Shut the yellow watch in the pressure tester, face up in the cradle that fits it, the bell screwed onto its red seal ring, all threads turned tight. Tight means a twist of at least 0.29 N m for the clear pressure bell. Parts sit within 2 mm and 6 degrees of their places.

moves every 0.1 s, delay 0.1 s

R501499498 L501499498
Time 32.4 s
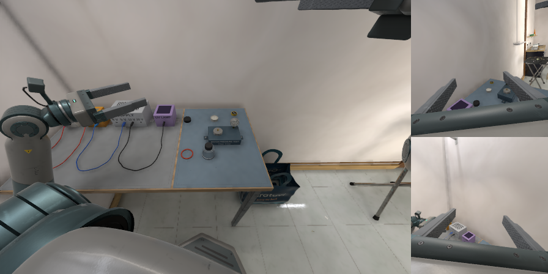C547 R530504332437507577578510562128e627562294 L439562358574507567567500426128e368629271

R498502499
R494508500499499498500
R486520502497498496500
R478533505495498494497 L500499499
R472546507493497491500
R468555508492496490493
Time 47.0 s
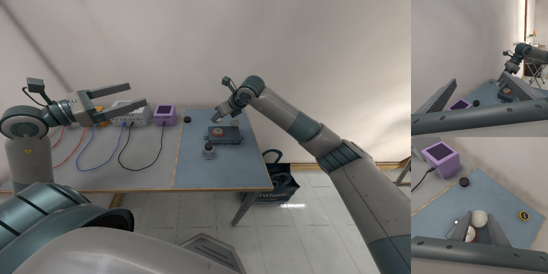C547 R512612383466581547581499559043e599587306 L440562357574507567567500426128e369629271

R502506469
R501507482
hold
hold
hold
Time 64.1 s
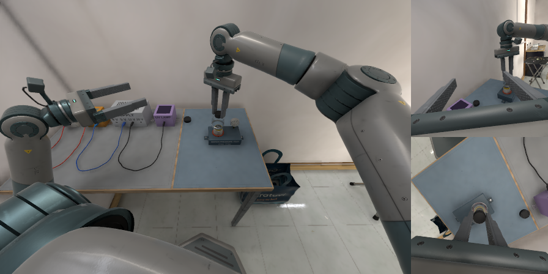C547 R512595370500600500420500560033e578541317 L440562357574507567567500426128e369628271

R503505504500493500500
hold
R501499499500499500500
hold
hold
R501502498
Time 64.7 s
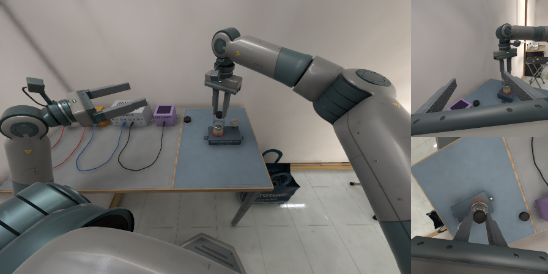C547 R513597372500600500416500554033e578543317 L440562357574507567567500426128e369628271

R501505498
R501511498
R500514498
R500516498
R500515498
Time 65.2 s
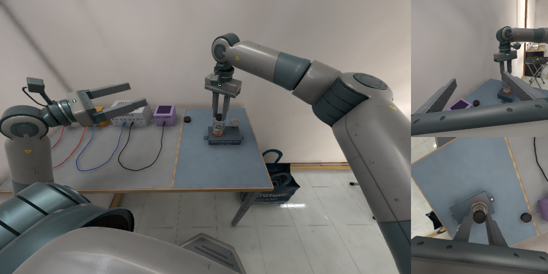C547 R513601371500600500416500554033e579545317 L440562357574507567567500426128e369628271

R501513499
R501510499
R501507498
R501504498
hold
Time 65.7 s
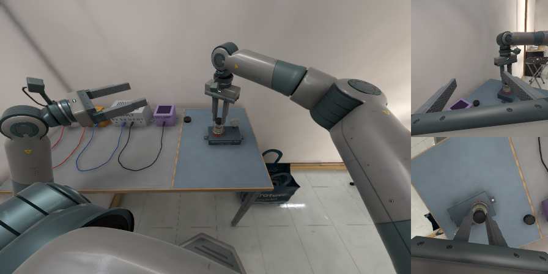C547 R517606374500600500417500555033e581548319 L443562361575507566566500425128e370628276

hold
R501499499500522500500
R501499499500544500500
R501500499500561500500
R501500499500567500500
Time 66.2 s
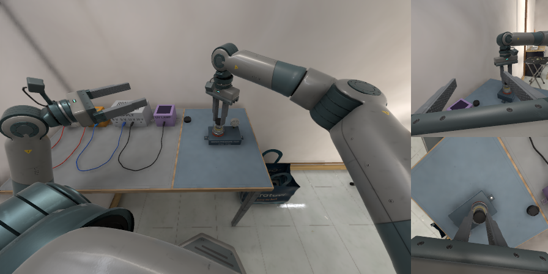C547 R513607371500600500434500575033e579548317 L440562357574507567567500426128e369628271

R501500499500569500500
R501500498500570500500
R501500498500570500500
R501500498499570500500
R501500498499570500500
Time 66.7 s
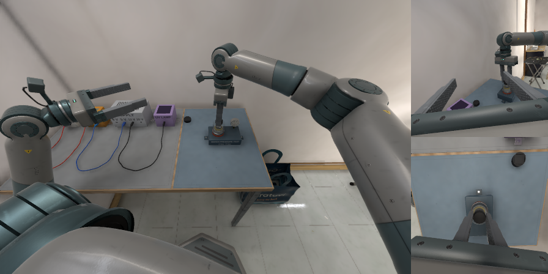C547 R513607372500600500525500597033e579548317 L440562357574507567567500426128e369628271

R501500497499570500500
R501500497499570500500
R501500497499570500500
R501500497499570500500e497504501
R501500497499570500500
